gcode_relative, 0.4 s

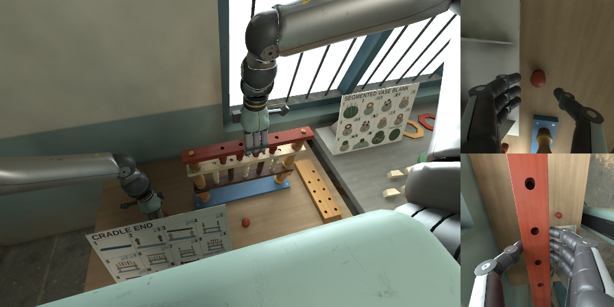R 447 -163 1108, -6 0 -100, -100 1 6, 37, tips 0 -29 144, 23 26 147, 0 26 147, -23 26 147. L 417 214 807, -7 0 -100, 100 0 -7, 55, tips 0 37 145, 23 -35 146, 0 -35 146, -23 -35 146. Base. Head -14 55. Camera 126 -17 1548, 55 -14 -82, -24 -97 0

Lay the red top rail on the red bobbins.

T1 G91 G1 X1.4 Y0.3 Z-11.6 A-0.6 B-0.3 C0.0 S22.5
T2 G91 G1 X0.0 Y0.0 Z0.0 A0.0 B0.0 C0.0 S54.2
